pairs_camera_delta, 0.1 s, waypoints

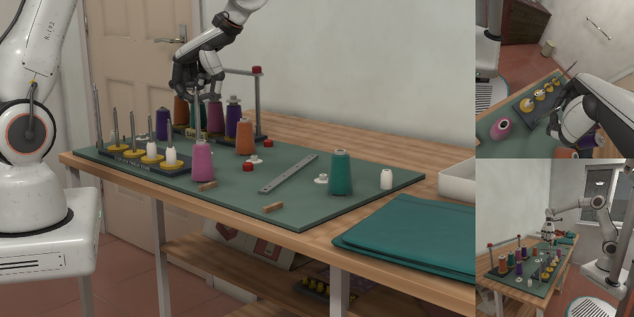R -95 -130 1526, 3 96 27, -88 -10 47, 1, tips 24 50 155, 26 82 156, 9 62 105, -14 57 94, -30 56 84. Base. Camera 466, -3 -96 -28

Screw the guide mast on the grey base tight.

position x=+2 y=+0 z=-3 rotation rx=+1.5 ry=+33.4 rz=+9.0 grip=-1 thumb thumb_x=+0 thumb_y=+6 thumb_z=-3 index index_x=+0 index_y=-3 index_z=-2 middle middle_x=+0 middle_y=+0 middle_z=-7 ring ring_x=+0 ring_y=+0 ring_z=-6 little little_x=+1 little_y=+1 little_z=-6 | base forward=+0 left=+0 turn_left=+0.0
